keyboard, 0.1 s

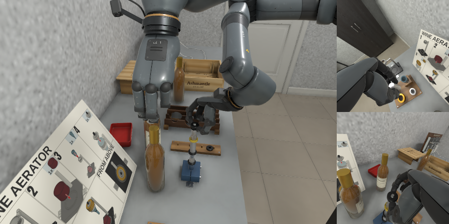R 81 421 562, -39 91 -15, -37 0 93, 10, tips 16 27 107, 25 63 109, 6 44 65, -13 41 58. L -33 241 382, 2 98 17, 12 -17 98, 11, tips 16 -33 123, 25 -60 125, 6 -60 124, -14 -43 56. Camera 616, 0 54 84, 100 -1 0

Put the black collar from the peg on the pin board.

R> r13 w1 x10 L> x11
